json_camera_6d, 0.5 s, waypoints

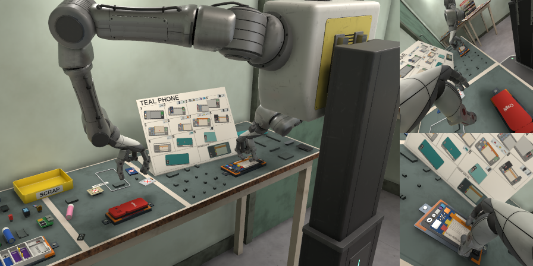R 191 110 1548, 8 97 25, -63 -14 77, 14, tips 16 30 122, 18 72 124, 7 47 80, -11 44 71. L -222 133 1276, -2 93 37, -77 22 -59, 63, tips 12 -11 134, 25 -91 135, 6 -90 135, -11 -43 72. Base. Camera 697, 2 -93 -37
{"right": {"position": [0.191, 0.110, 1.548], "rotation": [-0.775, 0.218, -0.593, -0.627, -0.142, 0.766], "gripper": 0.014, "thumb": [0.016, 0.030, 0.122], "index": [0.018, 0.072, 0.124], "middle": [0.007, 0.047, 0.080], "ring": [-0.011, 0.044, 0.071]}, "left": {"position": [-0.222, 0.133, 1.276], "rotation": [0.632, 0.294, -0.717, -0.775, 0.221, -0.592], "gripper": 0.063, "thumb": [0.012, -0.011, 0.134], "index": [0.025, -0.091, 0.135], "middle": [0.006, -0.090, 0.135], "ring": [-0.011, -0.043, 0.072]}, "base": [0.000, 0.000, 0.000]}

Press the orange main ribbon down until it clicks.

{"right": {"position": [0.191, 0.117, 1.550], "rotation": [-0.775, 0.217, -0.594, -0.627, -0.142, 0.766], "gripper": 0.013, "thumb": [0.016, 0.030, 0.122], "index": [0.018, 0.072, 0.124], "middle": [0.007, 0.047, 0.081], "ring": [-0.011, 0.044, 0.071]}, "left": {"position": [-0.222, 0.134, 1.276], "rotation": [0.632, 0.294, -0.717, -0.775, 0.223, -0.592], "gripper": 0.064, "thumb": [0.012, -0.011, 0.134], "index": [0.025, -0.091, 0.135], "middle": [0.006, -0.091, 0.135], "ring": [-0.011, -0.043, 0.072]}, "base": [0.000, 0.000, 0.000]}
